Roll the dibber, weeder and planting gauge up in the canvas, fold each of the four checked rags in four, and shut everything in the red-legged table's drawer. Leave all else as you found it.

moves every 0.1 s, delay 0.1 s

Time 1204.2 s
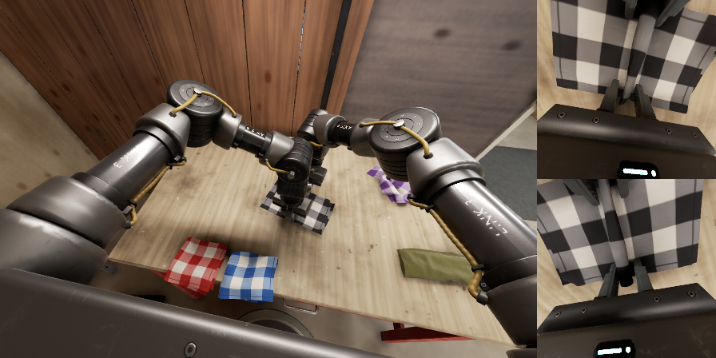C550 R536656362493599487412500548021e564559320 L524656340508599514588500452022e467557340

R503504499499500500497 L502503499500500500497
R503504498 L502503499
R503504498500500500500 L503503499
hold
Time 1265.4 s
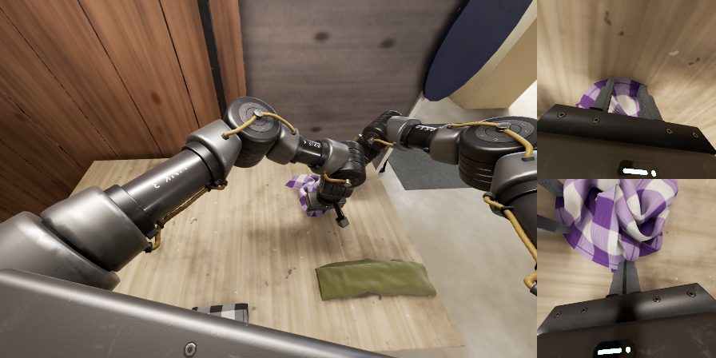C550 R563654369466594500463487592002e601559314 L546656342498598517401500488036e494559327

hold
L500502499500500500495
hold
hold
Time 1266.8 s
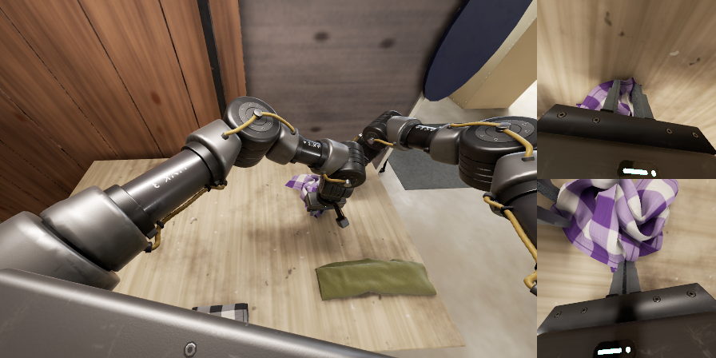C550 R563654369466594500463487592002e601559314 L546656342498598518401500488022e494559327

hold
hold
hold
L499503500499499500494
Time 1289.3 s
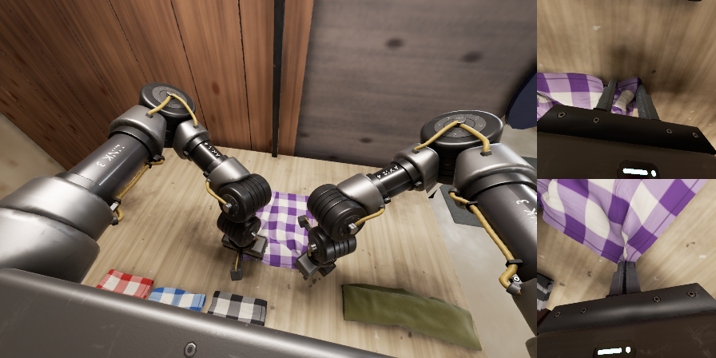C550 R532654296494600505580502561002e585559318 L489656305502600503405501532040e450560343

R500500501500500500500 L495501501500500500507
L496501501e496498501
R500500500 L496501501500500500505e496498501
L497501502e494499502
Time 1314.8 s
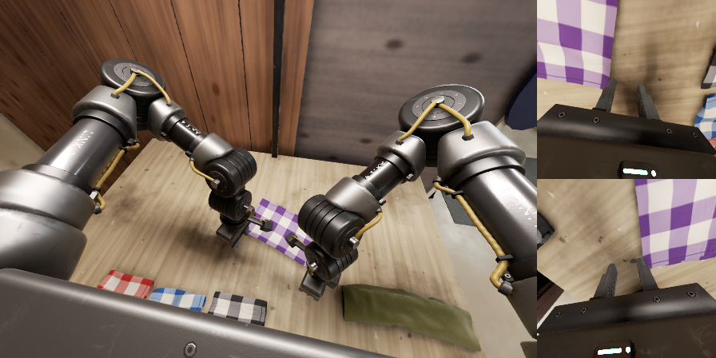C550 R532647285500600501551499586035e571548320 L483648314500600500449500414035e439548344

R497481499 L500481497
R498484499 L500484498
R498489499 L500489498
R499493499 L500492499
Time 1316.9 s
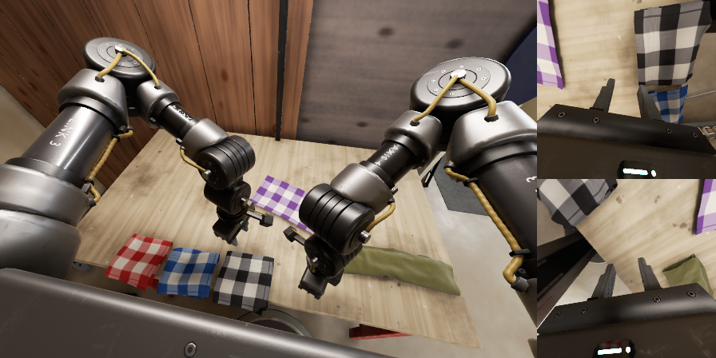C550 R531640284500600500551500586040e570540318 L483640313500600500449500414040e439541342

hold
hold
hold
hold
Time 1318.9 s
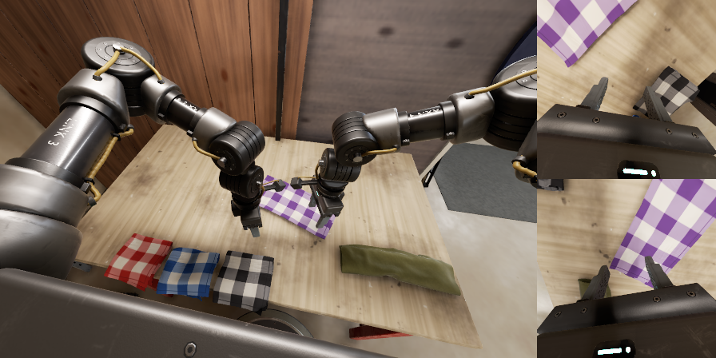C550 R540638332492600497478501598062e595537315 L495638323508600503523501403062e440541343

R499503530500483502500 L515503513500483498500
R497504529500483501505 L518505514501483499504
R496505527500483501500 L519505515501483499500
R494506527499483502504 L520506516501483498505
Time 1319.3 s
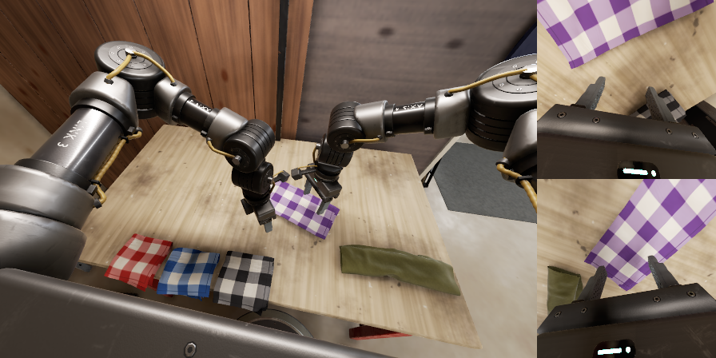C550 R539640344491599494455501589072e588538317 L502640328508599505546501411071e445543343

R495507527499483502500 L520506516501483498500
R494506526499483501505 L520506515502484498505
R494506525500483501500 L520506515502484498500
R494507524500483502503 L519507515501483498503
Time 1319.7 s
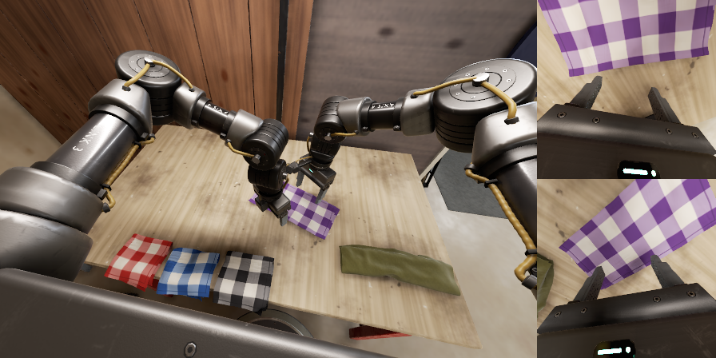C550 R536642355491599490435502576081e577541319 L510642335509599509565501424081e451547343

R494511521500483502500 L517510513501483498500e517509498
R493514515500484501500e474521502 L516514510501484499500
R492517509500485501500e478526502 L514516507501485499500
R492517504500487501500e482524499 L511517505501487499500
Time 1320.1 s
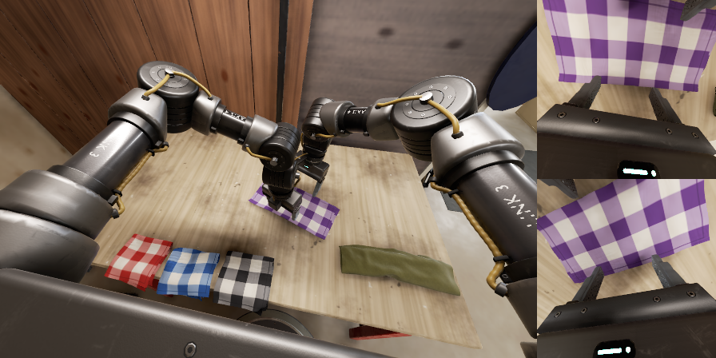C550 R533648362491599487419500558084e566550320 L517648339508599512581500442084e458551342

R494513501500491500500 L507513503501491499500
R495509499500495500500 L504509501500495500500
R498505499 L502504500500497500500
R499502499501499500500
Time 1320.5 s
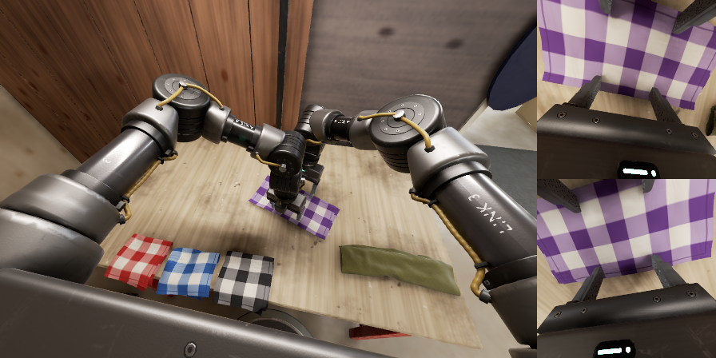C550 R532652362492599486414500551084e562554320 L519652340508599513587500450084e461555341

L500500500
R500499500
R500499500
hold
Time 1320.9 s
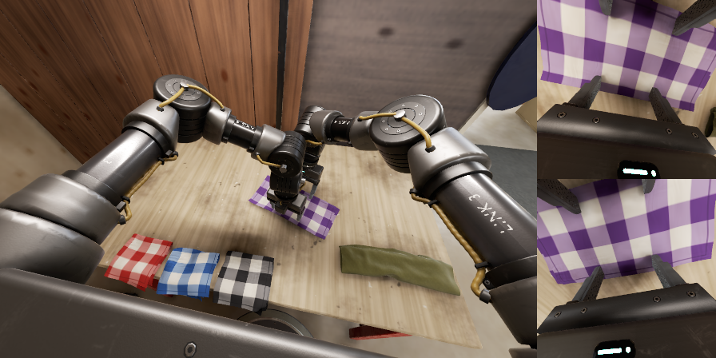C550 R532652362492599487413500550084e563554320 L519652340508599514587500450084e461555341

hold
R500501500 L500501500
R500502500e499507500 L501502500
R500504500e499510499 L501504500
R501506499 L500506499
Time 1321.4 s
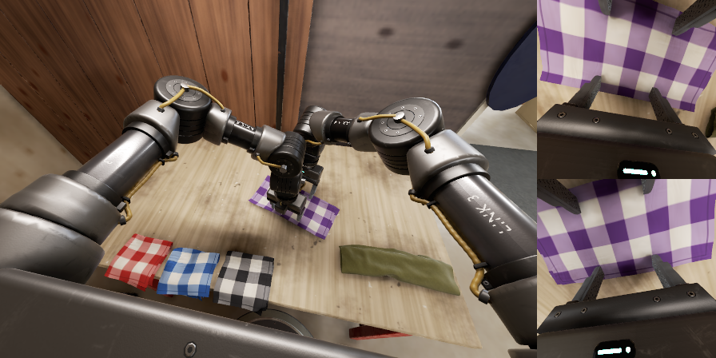C550 R532653362492599487414500550084e563556320 L519653340508599514587500450084e461556341

R501508499 L500508499
R501507500 L500507499
R500506500 L500505500
R500505499 L500504500
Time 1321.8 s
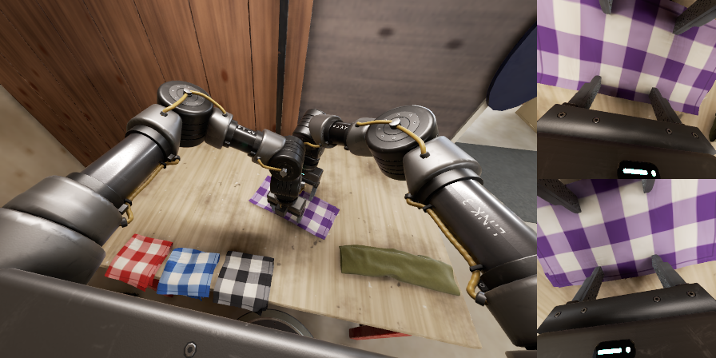C550 R532656362492599487414500550084e562559319 L519656340508599513587500450084e461558341

L500503500
R500504500 L500503500
hold
hold
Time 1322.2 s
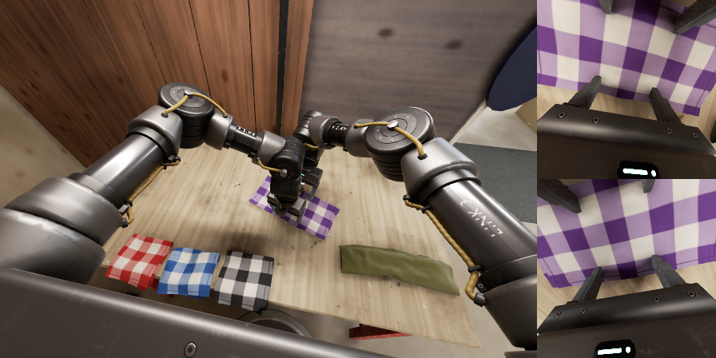C550 R532656362492599487414500550084e562559320 L519656340508599514587500450084e461559342

R500504500499500500495 L500503500500500500495
hold
hold
hold
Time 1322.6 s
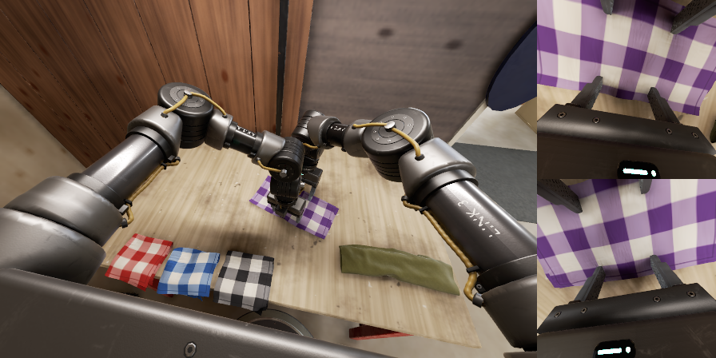C550 R532656362492599486414500550080e561559320 L519656340508599514587500450079e461559342

R500504500500500500496 L500503501500500500496
hold
hold
hold
R500504499499500500495 L499503500499500501495
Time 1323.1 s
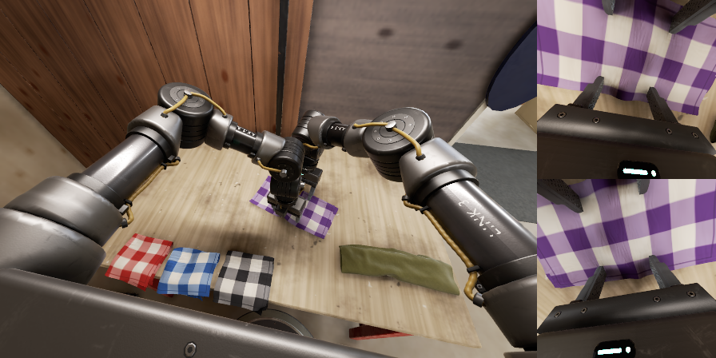C550 R532656362492599487414500550076e561559320 L519656340508599514587500450075e461559342

hold
L500503501
hold
R501504499500500500496 L500503500500500500496
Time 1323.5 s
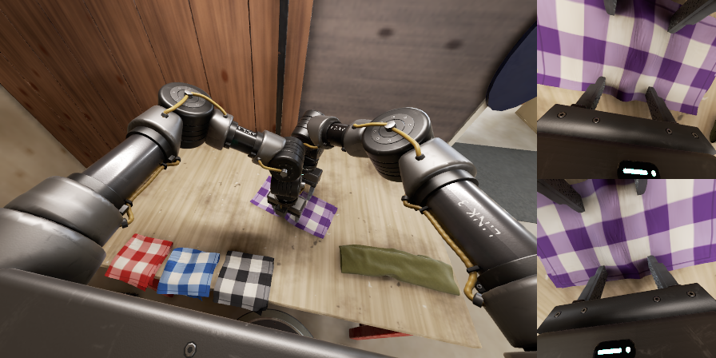C550 R532656362492599487414500550071e561559320 L519656340508599513587500450071e462559341

hold
hold
R500504500
R500504500499500500495 L499503501500501500495
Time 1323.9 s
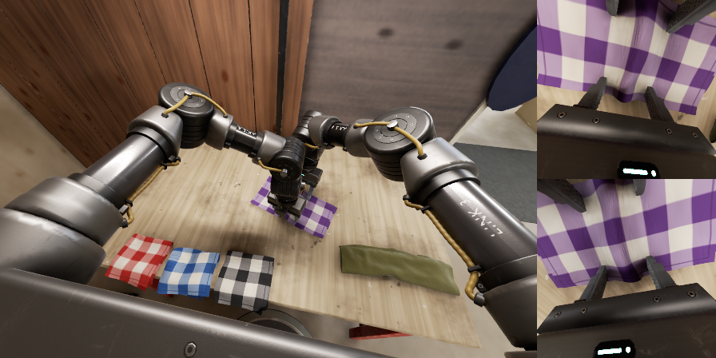C550 R532656362492599487414500550067e561559320 L519656340508599513587500450067e462559341

hold
L499503501500500500500
hold
R501504500500500500496 L500503501500500500496
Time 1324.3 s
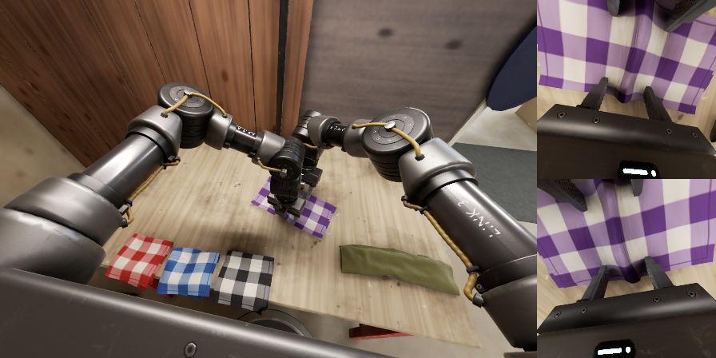C550 R532656362492599487414500550063e561559320 L519656340508599514587500450062e461559342

hold
hold
hold
R500504499499500500495 L500503500500500500496
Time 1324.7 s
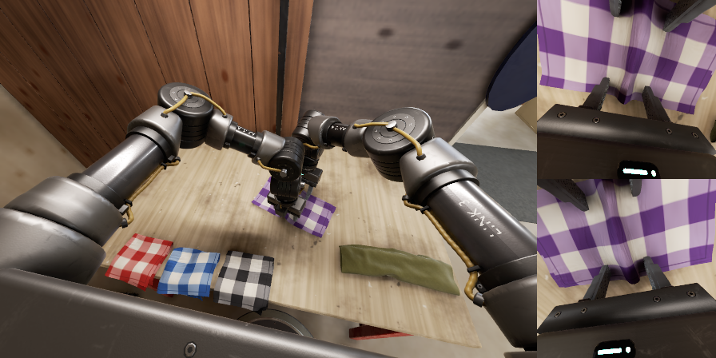C550 R532656362492599487414500550059e561559320 L519656340508599514587500450058e461559342

hold
hold
hold
R500504500500500501496 L499503501500500500495
hold
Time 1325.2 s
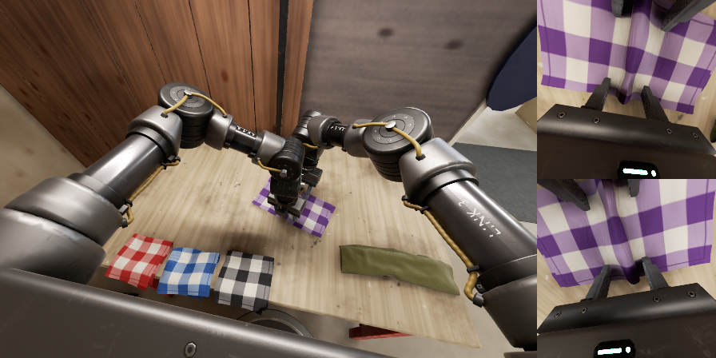C550 R532656362492599487414500550050e561559320 L519656340508599514587500450050e461559342

hold
hold
R500504500499500500495 L500503500499500501496
hold
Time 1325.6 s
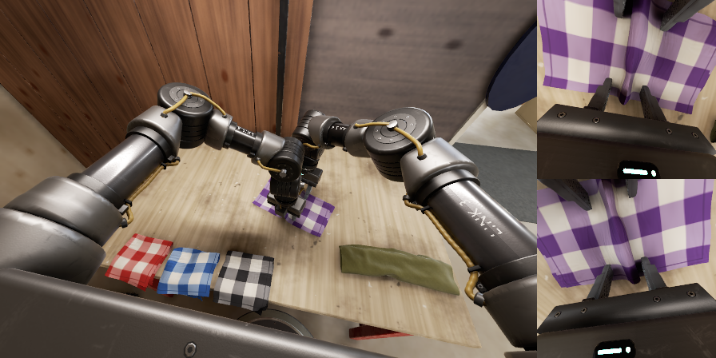C550 R532656362492599487414500551046e561559320 L519656340508599514587500450046e461559342

L500503501500500500500
R500504499500499500500
R500504500500499500496 L499503500500500500496
hold
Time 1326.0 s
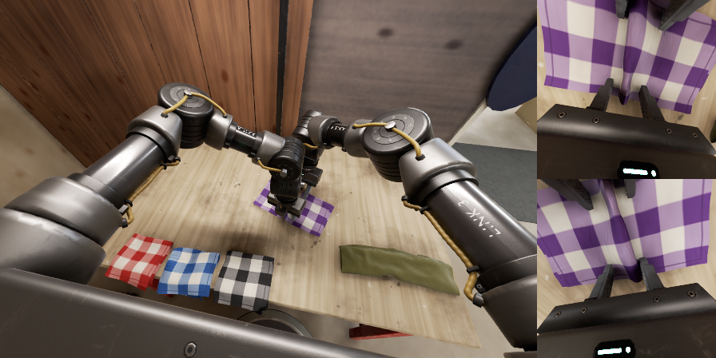C550 R532656362492599487413500550042e561559320 L519656340508599514587500450042e461559342

hold
hold
R501504500500500500495 L500503501500500500495
hold
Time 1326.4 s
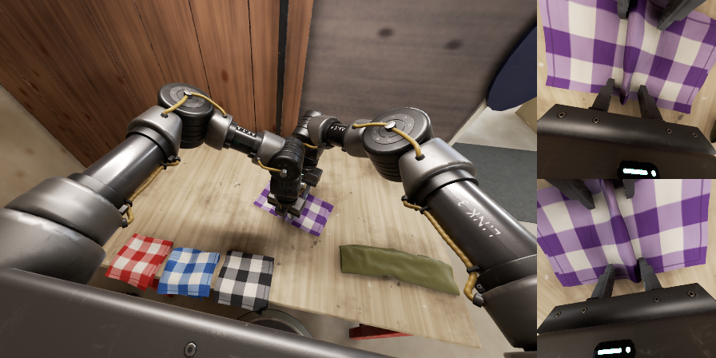C550 R532656362492599487413500550037e561559320 L519656340508599514587500450037e461559342

hold
hold
R500504500500500500496 L500503501500500500496
hold
hold
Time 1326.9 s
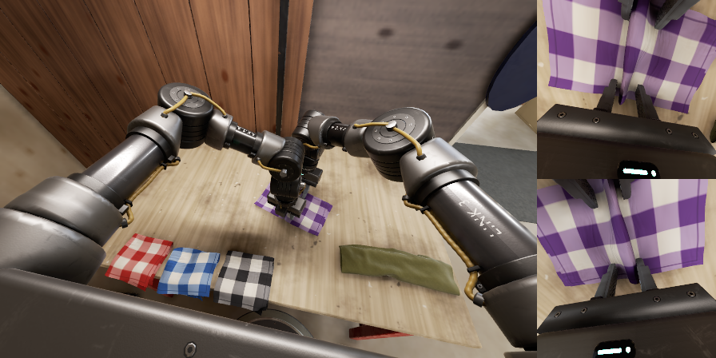C550 R532656362492599487413500550033e561559320 L519656340508599514587500450033e461559342

hold
R500504500499500500495 L499503500500500501495
hold
hold
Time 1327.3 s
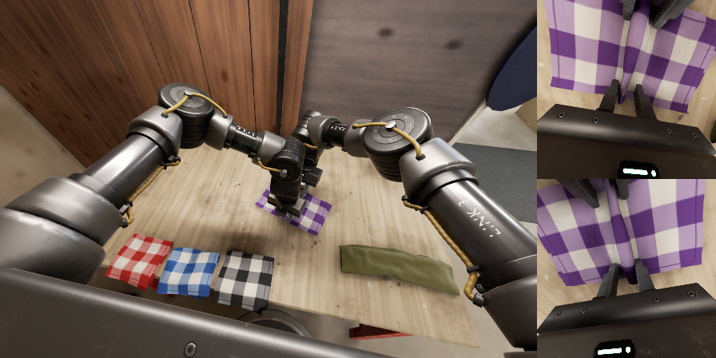C550 R532656362493599486413500550029e561559320 L519656340508599514587500450028e462559341

L499503501499500500500
R501504500500500501496 L499503501499500500496
hold
L500503500
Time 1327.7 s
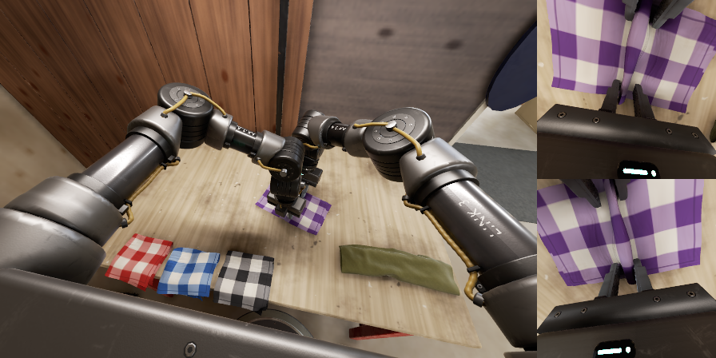C550 R532656362492599487413499550025e562559320 L519656340508599513587500450024e461559342

hold
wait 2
R500504499500500500496 L500503500500500500497
hold
L500503500500500500497
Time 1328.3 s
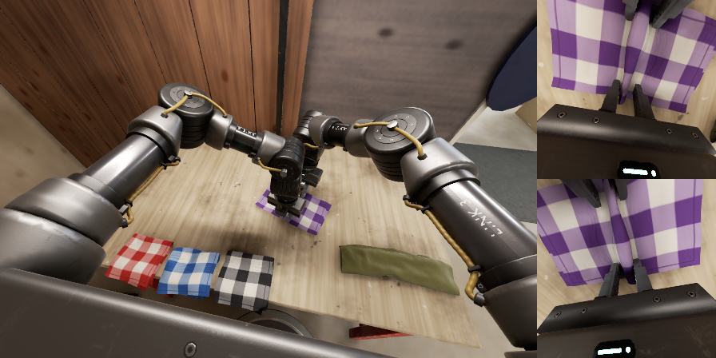C550 R532656362492599487414500550022e562559320 L519656340508599514587500450022e461559342

R500504500499500500500
L499503501500500500497
hold
R500503500 L499502501
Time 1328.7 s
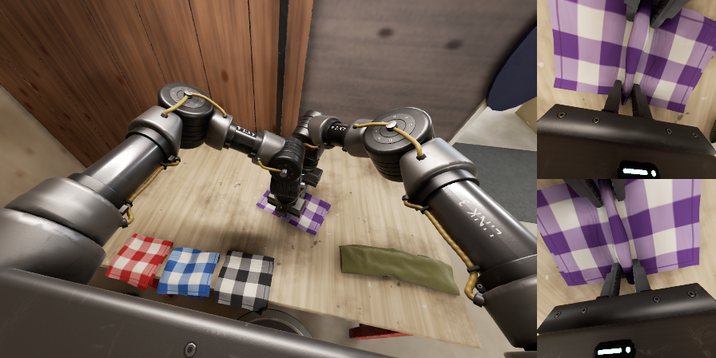C550 R532656362492599486414500550022e561559320 L519656340508599514587500450019e461559342

R500502500 L500501500
R500501500 L500500501
R500500500 L499499501
R500499500500500500495 L499498501500500500497
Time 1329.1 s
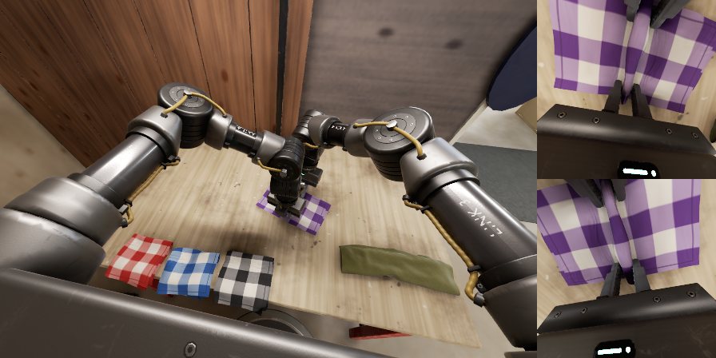C550 R532656362492599486414500550021e561559319 L519656340508599514587500450019e461559341

R499499500
L499499500500500500497
R499500500500500500495 L499500500500500500495
L499500500500500500496
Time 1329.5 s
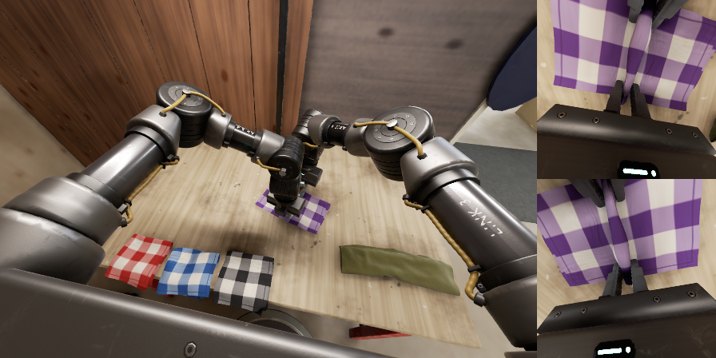C550 R531655362492599486414500550013e561559319 L519655340508599514587500450011e461558341

L500500500
hold
R500500500500500500494 L500500500500500500494
R500500500500500500494 L500500500500500500494
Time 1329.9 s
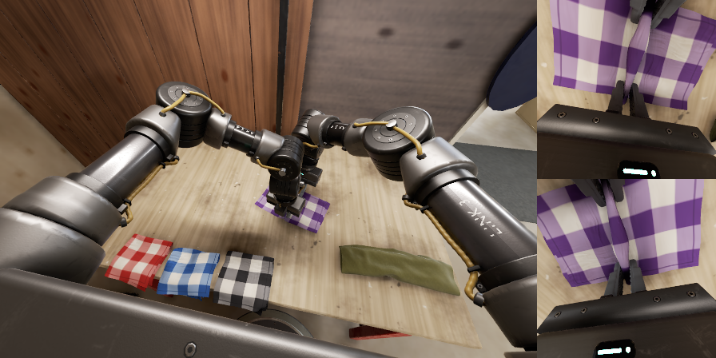C550 R531655362492599486414500550006e561559319 L519655340508599514587500450012e460558341

L500500500500500500494
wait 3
L500500500500500500490
hold
hold
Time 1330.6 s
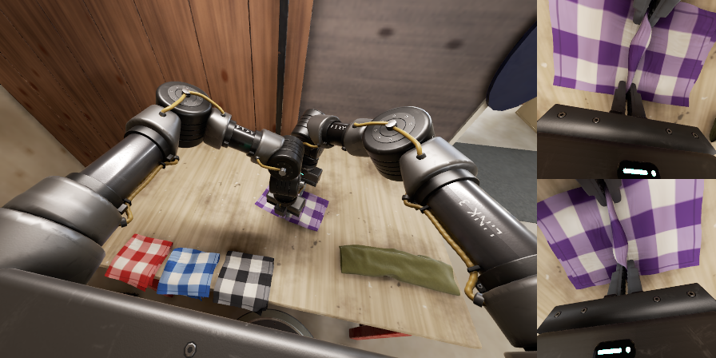C550 R531655362492599486414500550006e561559319 L519655340508599514587500450004e461558341

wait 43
R500500500
hold
hold
hold
R500499500 L500499499
L500498499
R500497500 L500497500
R500496500 L500496500
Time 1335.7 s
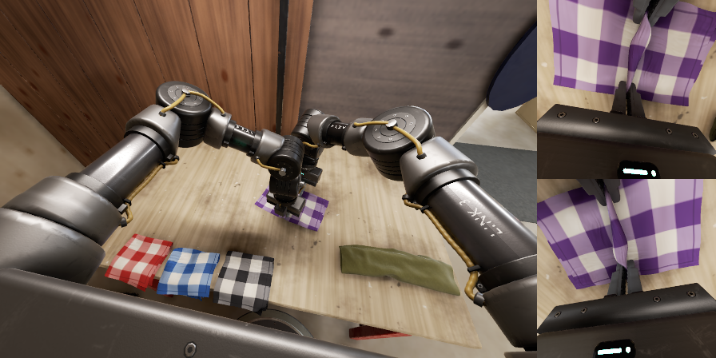C550 R531655362492599486414500550006e561558319 L519655340508599514587500450004e460558341

R500495500 L500495500
R500494500 L500494500
R500493500 L500493500
R500492500 L500493499
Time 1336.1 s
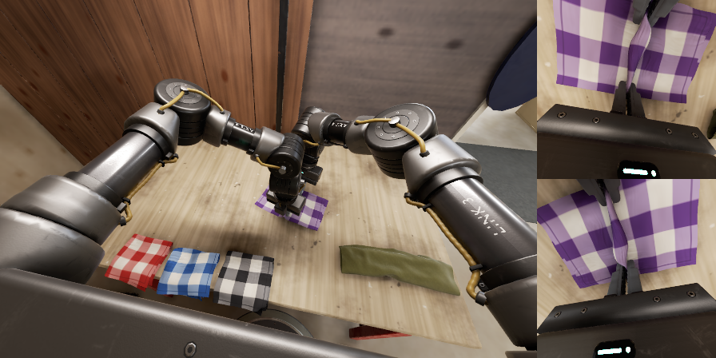C550 R531653362492599486414500550006e562556319 L519653340508599514587500450004e460556341

R500492499 L500492499e502490500
R500491499 L499491499e501491500
R500489498 L499489498
R500488498 L499489498
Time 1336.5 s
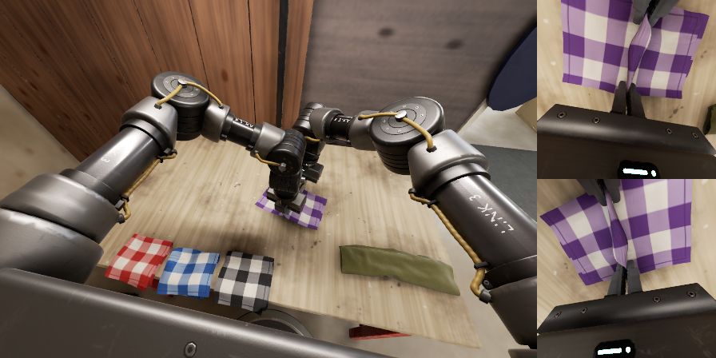C550 R531650362492599486414500550006e563554320 L519650340508599514587500450004e460553342

R500488498 L500489498
R500489498 L500489498
R500490498 L500489498
R500491499 L500490498
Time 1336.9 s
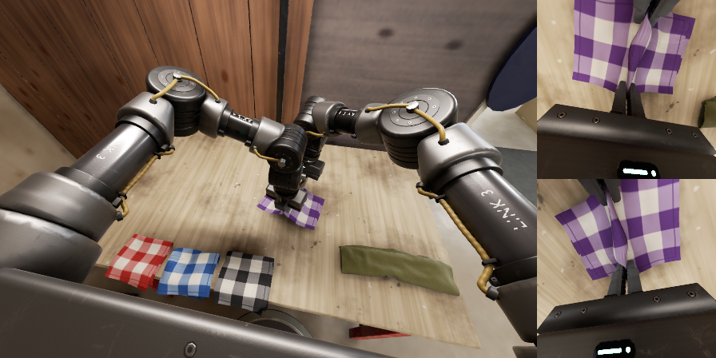C550 R531645361492599486414500550006e565550320 L519645339508599514587500450004e459550342

R499493499 L500493498
R499496499 L500496499
R500498500
hold
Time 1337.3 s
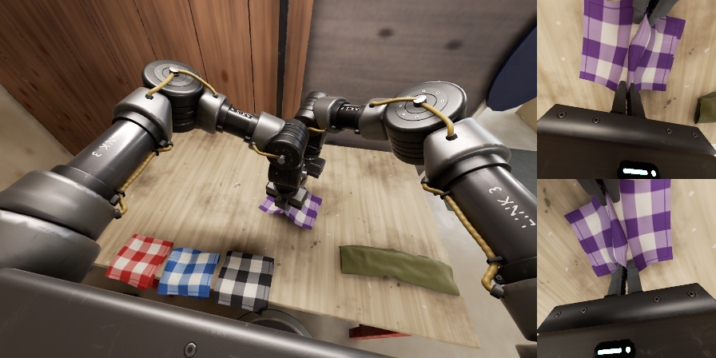C550 R531643360492599486414500550006e566549320 L519643339508599514587500450004e459549342

hold
hold
R500498499 L499498499
R500495498 L499495498500501500500
R501490498500501500500 L500490498
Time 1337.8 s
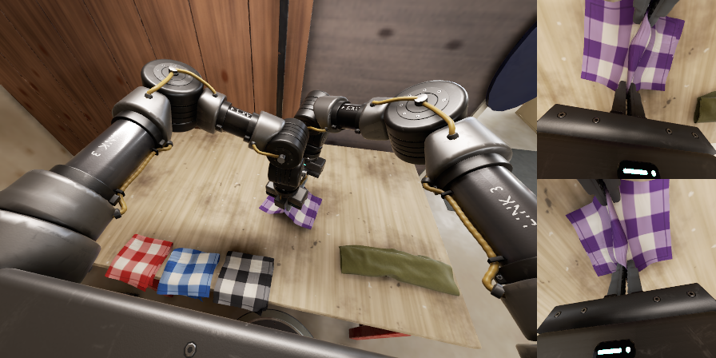C550 R531642360492599486414500550006e566548320 L518642339508599514586500450004e459548342

R501486497500502500500 L500486497500502500500
R501482496500502500500 L499483496500502500500
R501481494500502500500 L499481495499503500500e498484499
R501480494500503500500 L499480496499503500500e499481498
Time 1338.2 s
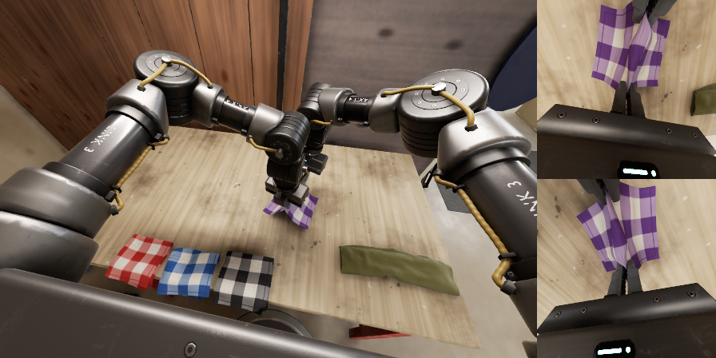C550 R531635359492599487415500553006e570543320 L518635337509599513585500447004e458543342

R502480493500504500500 L499480495500504500500e498481498
R503480490500506500500 L499480493500505500500e496486499
R503481487500507500500 L498481491500507501500e497488499
R504483484500509500500 L498483490500509501500e496487499
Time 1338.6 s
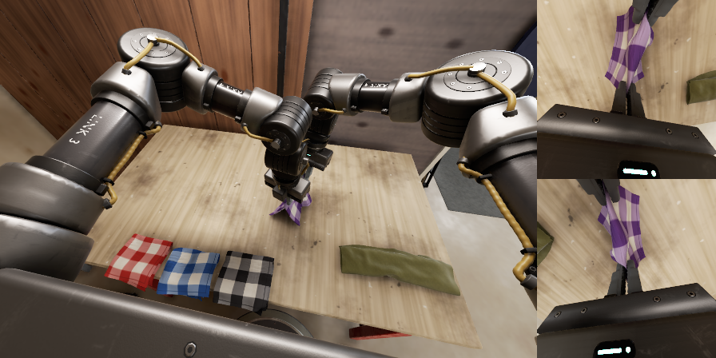C550 R532627355491599488419500559006e577537319 L518627335509599512581500441004e457536341

R505484482500511500500 L498485488500511500500e497487498
R506486480499513500500 L498486486499513500500
R506488478499513500500 L498488486499513500500
R506491476499513500500e525492493 L498491485499514500500
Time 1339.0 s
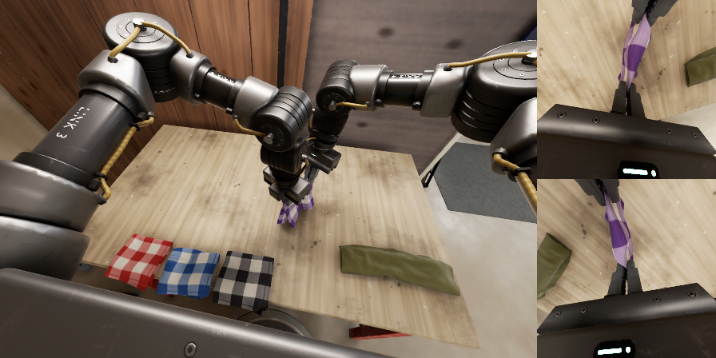C550 R535621347489599489431500572005e587534317 L517621330511599510570500428004e455531341

R506494474499514499500e520489493 L498495484499514500500
R506497473499514499500e520492493 L498497483498515499500
R506498472498514499500e520499494 L498498483498515499500
R505499472498514499500 L498499482498515499500
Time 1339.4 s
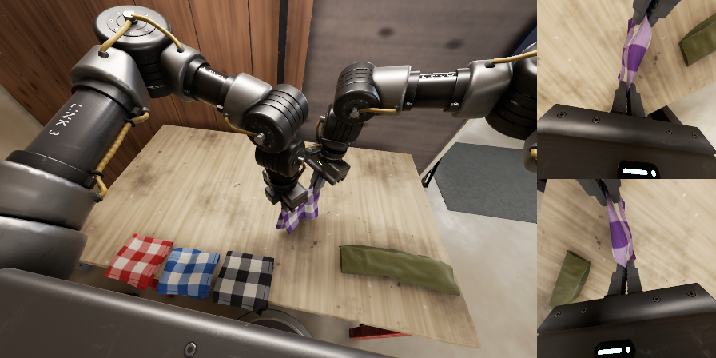C550 R537619336488599490446502584005e596531314 L516619323514599506553498415004e454530341

R504499472498515499500 L499499482498515500500
R504499472498515499500 L499499483498515500500
R504499471498514499500 L500499483498515500500
R504500471498514499500 L500500483498514499500
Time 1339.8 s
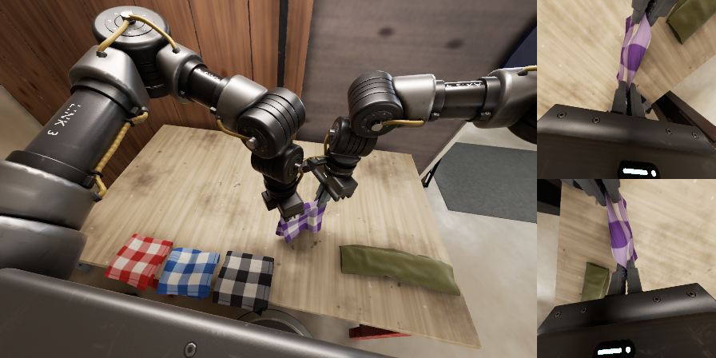C550 R539619324488599491465504594005e603533312 L516619316515599501534495406004e454531341

R503500471498514500500 L500500483498514499500
R503500472498514500500 L499500484499514499500
R502500472498514500500 L500500484499515500500
R502500471498514500500 L501500483498515500500
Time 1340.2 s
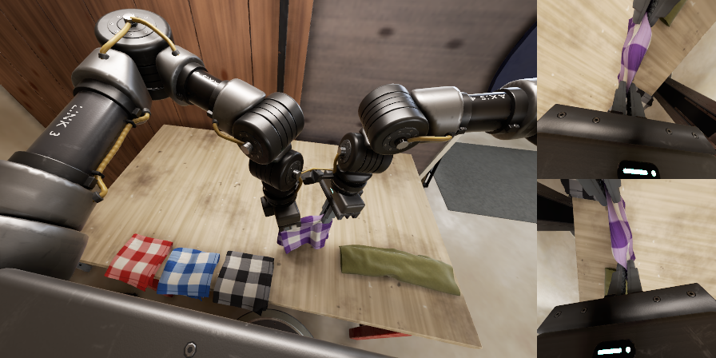C550 R540619312486599491485507599005e608535310 L516619309515599496514493401004e455531341

R502500471498514500500 L501500483498515500500
R502500471498514500500e505498497 L501500484498515500500e507498498
R501500473498514500500 L501500484499514500500
R501500475498513500500 L501499486499513500500
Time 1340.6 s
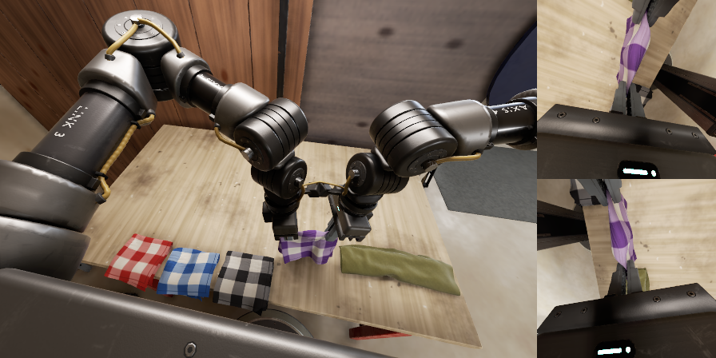C550 R541619301484598492505509600005e610534309 L516619302514599490494491401004e458531340

R501500478498511500500 L501500488498511500500
R501500484498508500500 L501500491498508500500
R500500491499505500500 L501500495499505500500
R500500496 L500500498
